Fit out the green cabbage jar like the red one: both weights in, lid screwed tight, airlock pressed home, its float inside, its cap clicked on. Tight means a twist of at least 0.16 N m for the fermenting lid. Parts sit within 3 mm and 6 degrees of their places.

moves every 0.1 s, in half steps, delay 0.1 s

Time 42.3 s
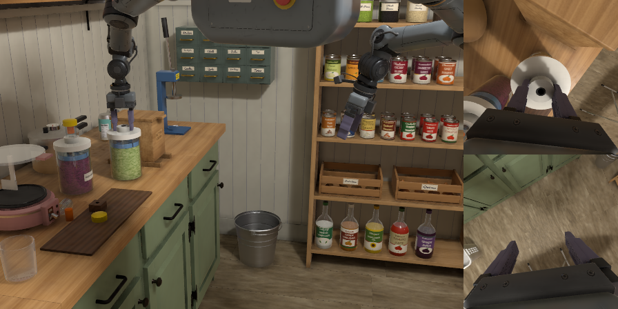C519 R588607619473596512549502587094e643524550 L404621683500600500600500496046e423515622

L502512497500598500500
L502512497500580500500
L502512497500558500500
L502512497500534500500
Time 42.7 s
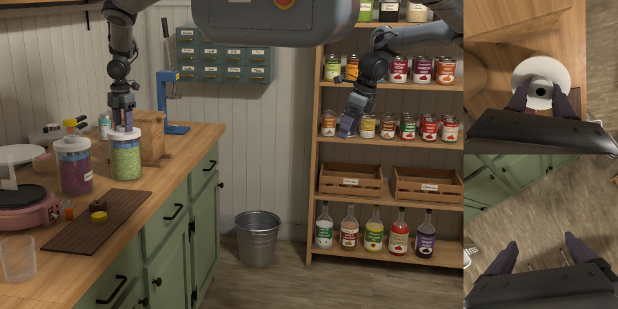C519 R588607620473596512549502587094e643524550 L404621683500600500578500437046e423513622

hold
hold
L501504498500502500500
L499498497500500500514
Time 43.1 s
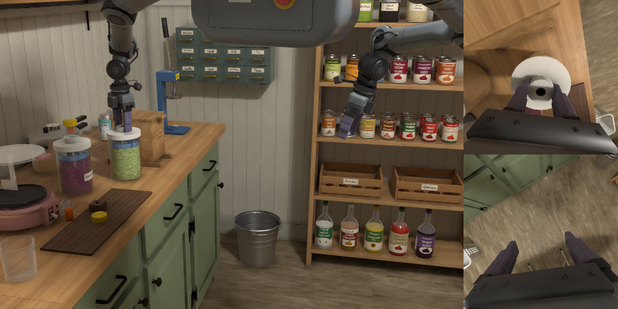C519 R588607620473596512549502587094e643524550 L403621683500600500573500431046e423513622

L498496499
hold
hold
L500498500
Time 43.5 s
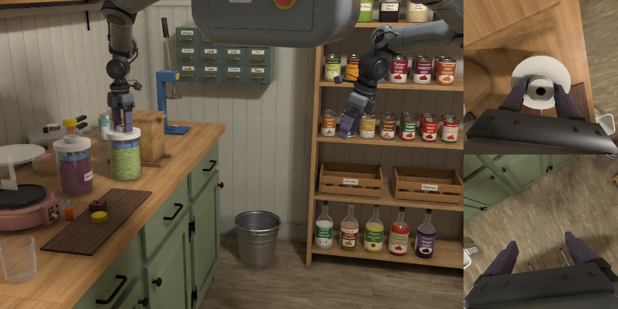C519 R588607619474596512549502587094e643524550 L403621683500600500573500431060e422513622

hold
L500498500
L501488498500496500500
L503476492500488500466
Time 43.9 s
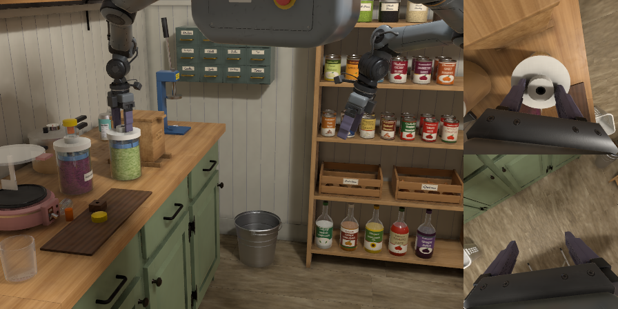C519 R588607619474596512549502587094e643524550 L403620683500600500573500431060e422512622

L505468477501468503500
L505470461501448506500
L503482446503430507500
L500496436505420508500
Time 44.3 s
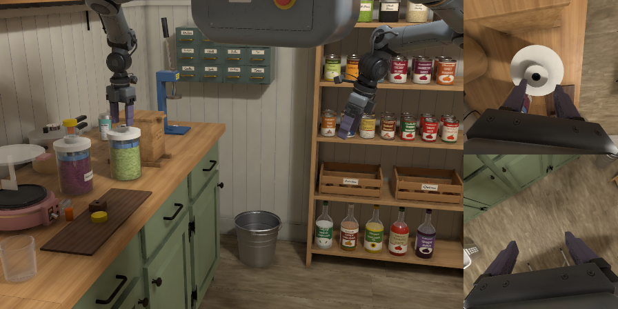C519 R588607619473596512549502587094e643524550 L404614677497600501590503456047e413505616

L495508433505414508500
L492514434507414507500
L487516433509414508500
L484518436509414508500
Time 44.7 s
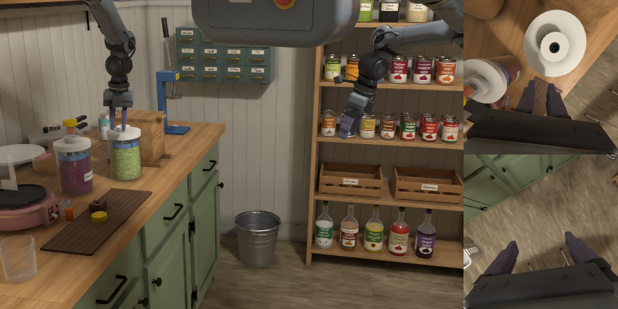C519 R588607619473596512549502587094e643524550 L403616662490599502598510519026e406496608

L483522437512414507500
L480524438514414508500
L480524438515416507500
L479524440517416506500
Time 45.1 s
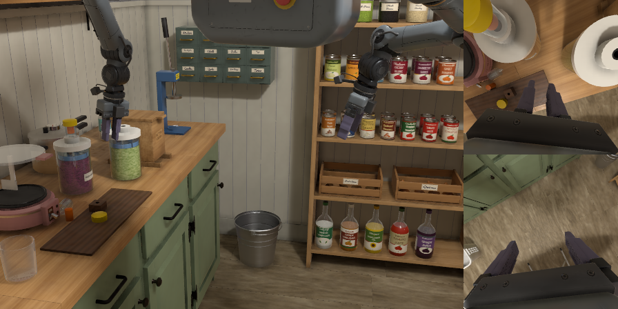C519 R588607619473596512549502587094e643524550 L399620648482598502565510576026e403491604

L476526440519414507500
L475528442519416507500
L477530443521418508500
L476530445522418507500
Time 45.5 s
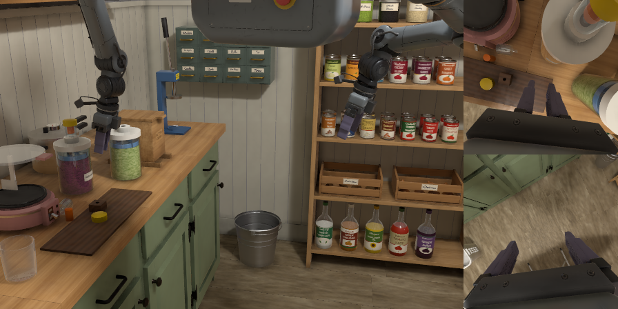C519 R588607619473596512549502587094e643524550 L393626635475597503506499600026e403490603

L473532445525418506500
L471534449526418507500
L471536452526418507500
L466538456529418506500
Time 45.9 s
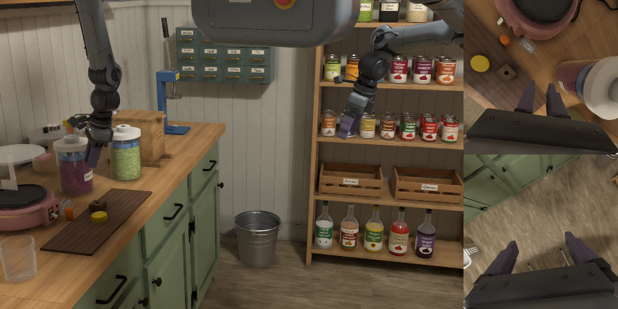C519 R588607619474596512549502587094e643524550 L388634623469595503447480582026e403493603

L462542462531418507500
L461546471531420507500
L466544483527432505500e514546508
L471538494524446503500e515540510
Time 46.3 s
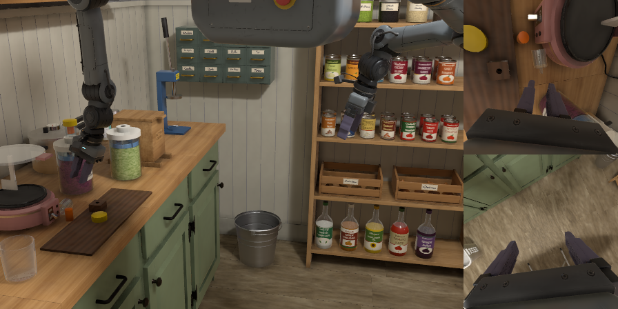C519 R588607619474596512549502587094e643524550 L379643615462592503413463531026e404502604

L482526503515466502500
L488514500506484501500
L496506502
hold
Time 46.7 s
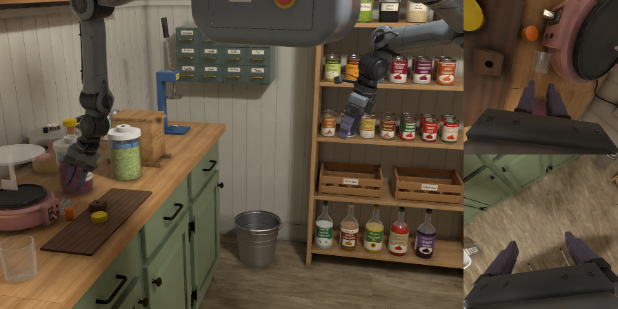C519 R588608619474596512549502587094e643523550 L375648615460591503409459507026e407509605

hold
L500500500
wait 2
L498508499
L494520499502500501500
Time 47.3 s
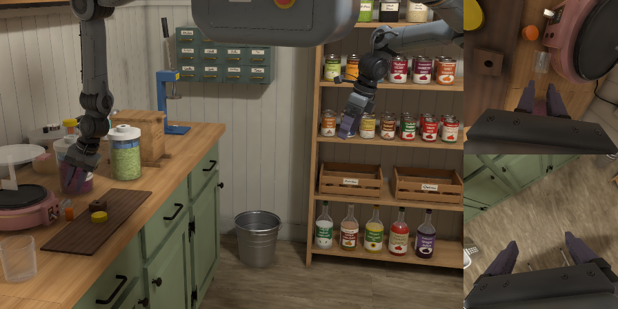C519 R588607619473596512549502587094e643523550 L376649615460591503409460508026e407509605

L491534499503500499500
L488542500503500499500
L486540500
L487536502
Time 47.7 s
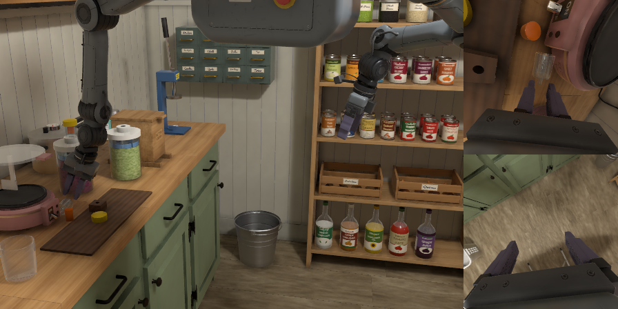C519 R588607619474596512549502587094e643523550 L373657615460591505409459507026e409516605

L492526502
L497516501
hold
L497500501
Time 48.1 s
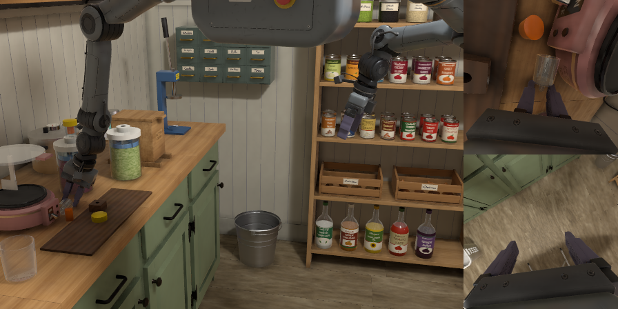C519 R588607619474596512549502587094e643523550 L372662615460591505409460507026e412523605

L497500501502500501481
hold
hold
hold
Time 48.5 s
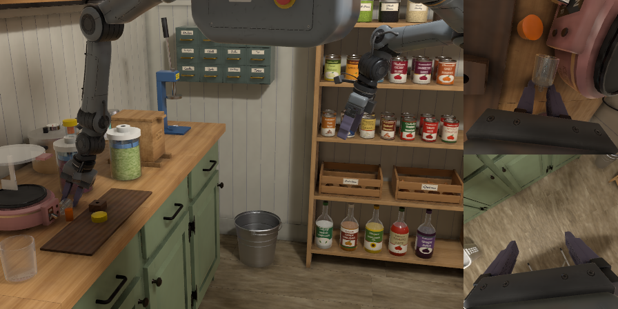C519 R588607619474596512549502587094e643523550 L371662615459591506409459507026e412524604

hold
hold
hold
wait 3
L507486500
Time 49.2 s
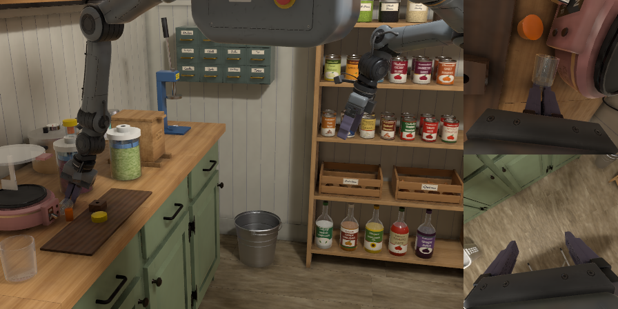C519 R588607619473596512549502587094e643523550 L371662615459591506409459507009e412524604

L517470499
L530450497
L549436497500496496500
L566436508504486490500
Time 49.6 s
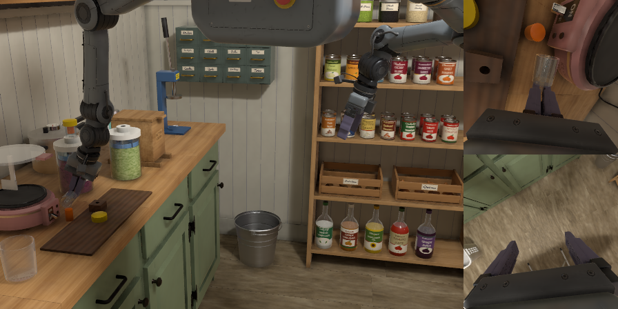C519 R588607619473596512549502587094e643523550 L377653615460591506409459506009e409516605

L574446520507476485500
L581464536508466479500
L580480552509460475500
L574498563507456474500
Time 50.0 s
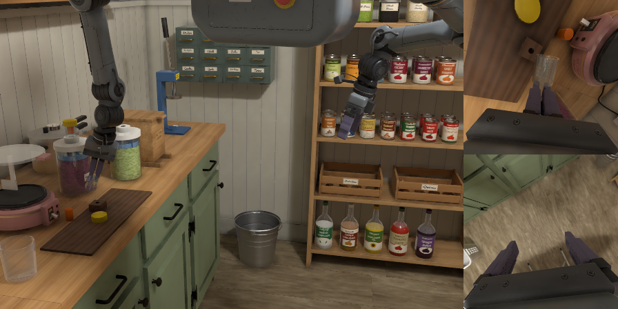C519 R588608619473596512549502587094e643523550 L394643621471596504405472485009e405503605

L564514571507456474500
L551530574504456474500
L534542573503458476500
L516548562501464479500
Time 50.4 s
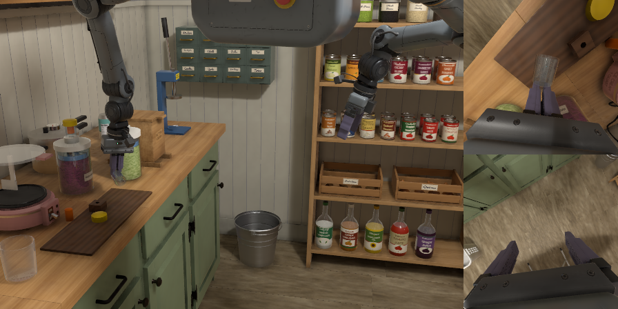C519 R588607619474596512549502587094e643523550 L406647637489599501412491452009e408506608

L500546545501470484500e533554518
L496532526501482491500e525538513
L497518512500494496500
hold
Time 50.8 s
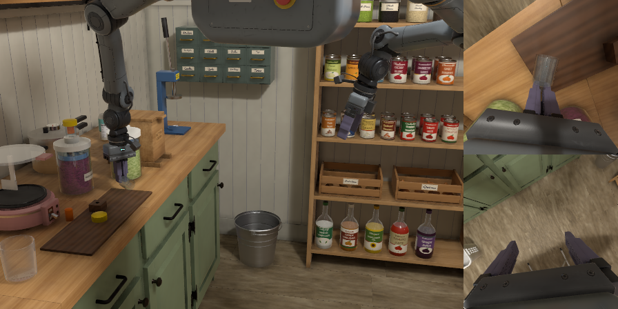C519 R588607619474596512549502587094e643524550 L407656645500600500422500437009e414518611

hold
hold
L500500500
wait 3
L500502500
L500506500
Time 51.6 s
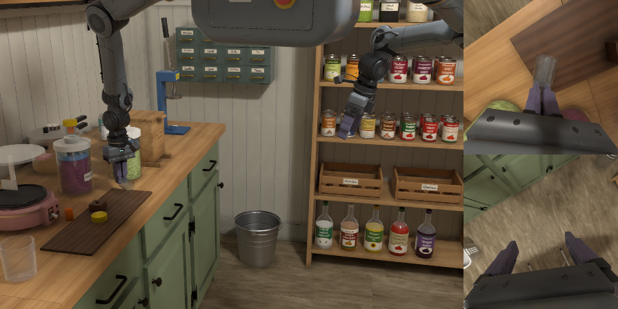C519 R588607619473596512549502587094e643523550 L407656645500600500422500437009e415519611

L500512500502498501500
L500514500
L500512500
L500508500500500500517
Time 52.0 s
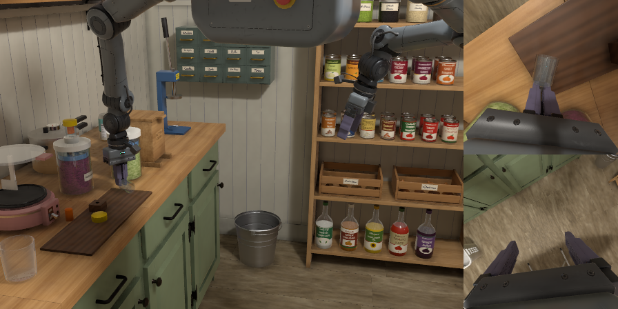C519 R588608619474596512549502587094e643523550 L407659645500600501423500436009e416521611

hold
hold
hold
hold
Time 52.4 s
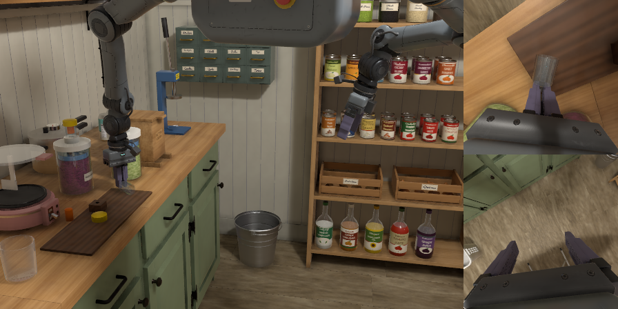C519 R588607619474596512549502587094e643523550 L407660645500600501423500436014e417522611

hold
hold
hold
hold
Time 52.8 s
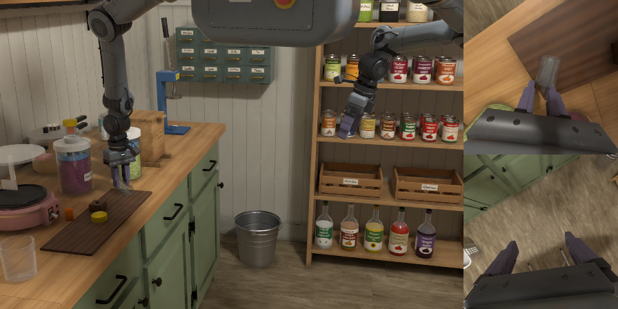C519 R588607619474596512549502587094e643523550 L407660645500600501423500436026e416522611

L500488500
L500474500503500502500
L502460497511500509500
L510452487518500516528
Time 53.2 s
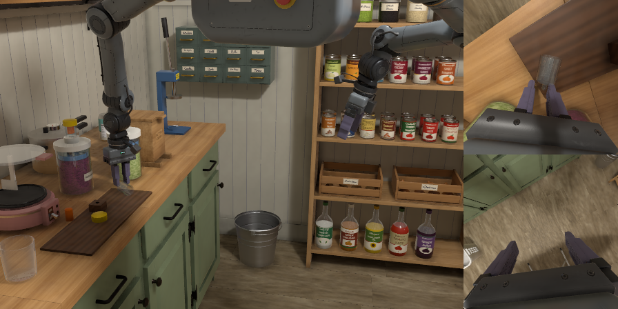C519 R588607619474596512549502587094e643523550 L407657645499600502423500436026e415519611

L520458475531502526500
L531468465544502535500
L537482455552500542500
L536492457552500542500
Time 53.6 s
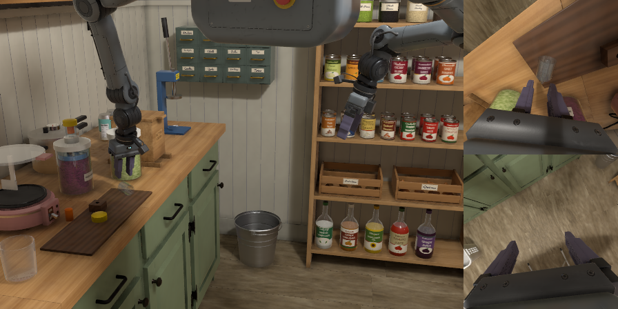C519 R588608619473596512549502587094e643523550 L411648641480595525422500437037e408509607

L528504466544500535500
L515510476532500527500
L505512489518500516500
L501510498508500505500
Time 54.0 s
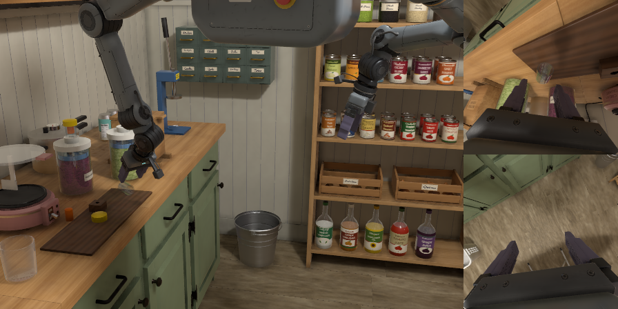C519 R588607619474596512549502587094e643523550 L417647633457574552423500437054e412522606

hold
L500502500
hold
hold
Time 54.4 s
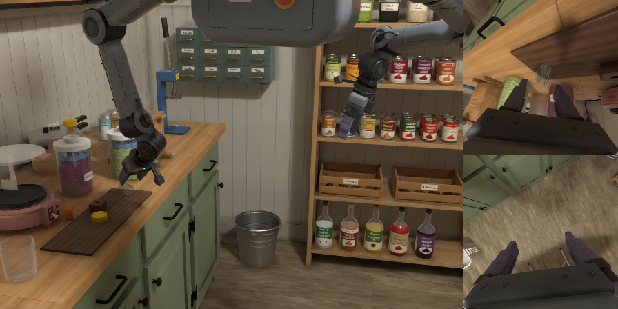C519 R588607619474596512549502587094e643523550 L417649633455571555423500437054e414525605

hold
L495508504
L490518508e508510505
L485528512
L481536516
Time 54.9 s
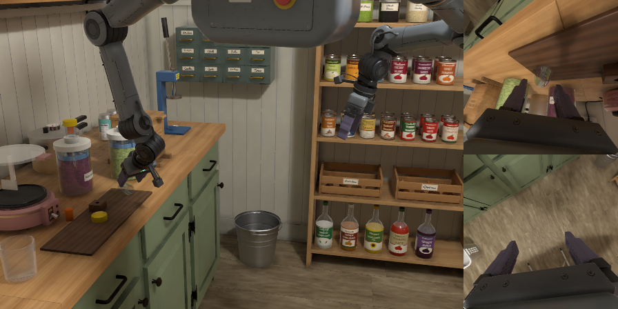C519 R588608619474596512549502587094e643524550 L416651634455571555423500437054e414526606

L481538516
L485532517
L490522513
L494514506
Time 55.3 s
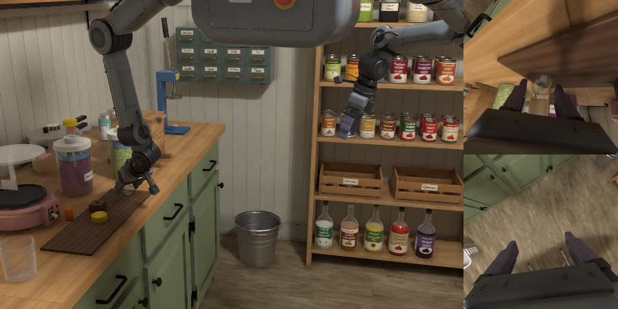C519 R588607619474596512549502587094e643524550 L412659638455571555423500437054e417532605

L496506502
hold
L500500500
L500500500500500500472
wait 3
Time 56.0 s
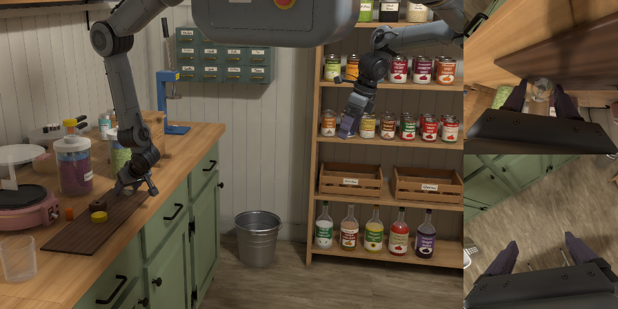C519 R588607619474596512549502587094e643524550 L411660638455571555423500437054e418533605

hold
hold
hold
hold
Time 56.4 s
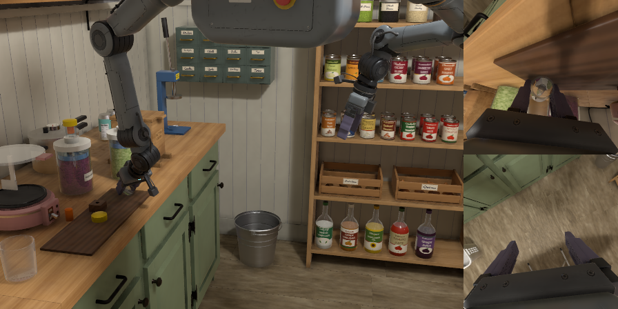C519 R588608619473596512549502587094e643524550 L411660638455571555423500437038e418533605

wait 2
L500486500496504502500
L500470500493508507500
L498446503483520520500
L499428506471532531500
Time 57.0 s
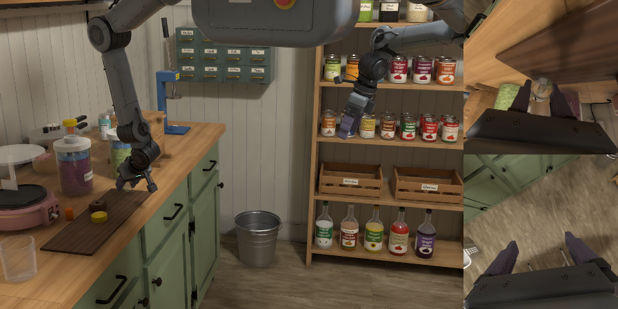C519 R588607619473596512549502587094e643524550 L411655638455571554420494441038e417530605

L495418511461542539500
L493418515454548544500
L493420522451550545500
L494422529451552545500
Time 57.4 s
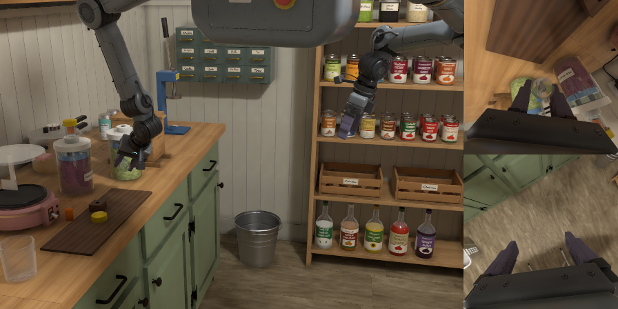C519 R588608619473596512549502587094e643524550 L410638641450572548414455478038e410514608

L491424537449552544500
L490428543447552543500
L490432550447552540500
L489438555445552539500
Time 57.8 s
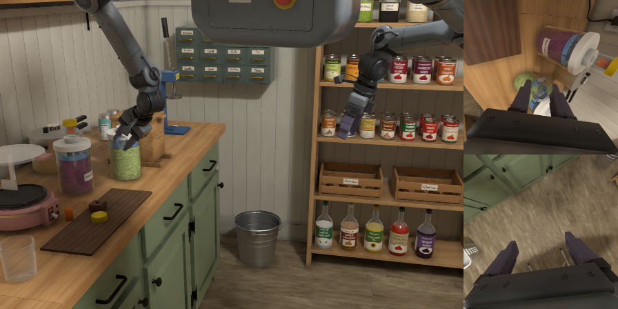C519 R588607619473596512549502587094e643524550 L409621649444573540435432534038e407502608

L486444560443552538500
L487450563445550536500
L487458567444550533500
L486464571442552532500
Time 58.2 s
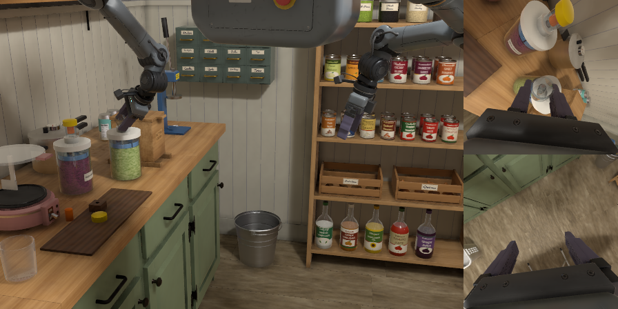C519 R588607619474596512549502587094e643524550 L406609663439572532476444579038e408500610

L485472573442550530500e529516532
L488482573443548528500e537518539
L490494565450542523500
L490508546462532516500
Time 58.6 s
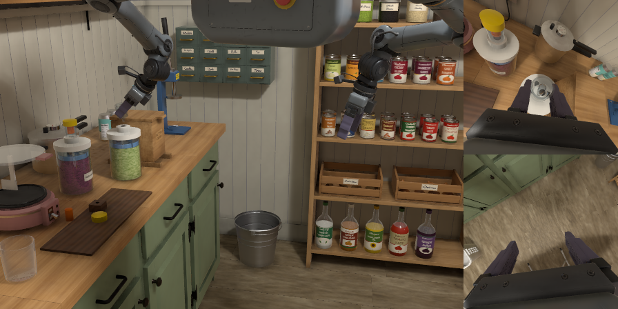C519 R588607619474596512549502587094e643524550 L403603679434571524518484597038e414503616

L494512525478520510500
L498508511491510504500
L501506503
hold
